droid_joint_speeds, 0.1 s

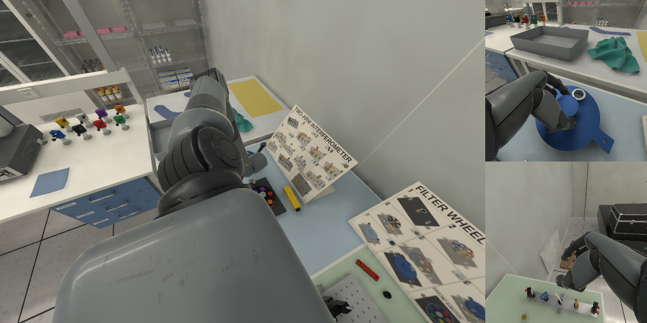R joints -24 28 44 134 17 -83 86, 337 -623 398, 64 -5 -77, -9 -100 -1, 19, tips 17 22 123, 26 71 125, 6 44 75, -13 40 66. L joints 43 83 -114 104 29 -66 -139, 329 574 51, 43 34 -84, 69 -72 6, 25, tips 13 -17 123, 26 -72 125, 6 -44 70, -13 -40 61. Torso joints 874. Base. Head 66 53. Camera 81 69 761, 25 55 -79, 91 -41 0

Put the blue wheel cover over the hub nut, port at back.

[0.00, 0.00, 0.01, 0.00, 0.01, 0.00, 0.00, 0.80, 0.000, 0.000, 0.000, 0.000, 0.000, 0.000, 0.000, 0.000, 0.000, 0.000, 0.000, 0.000, 0.17, 0.61, 0.00, 0.70, -0.26, -0.16, -0.26, 0.89, 0.000, 0.000, 0.000, 0.000, 0.000, 0.000, 0.000, 0.000, -0.010, 0.000, -0.005, -0.009, 0.000, 0.000, 0.000, 0.00, 0.00, 0.00]
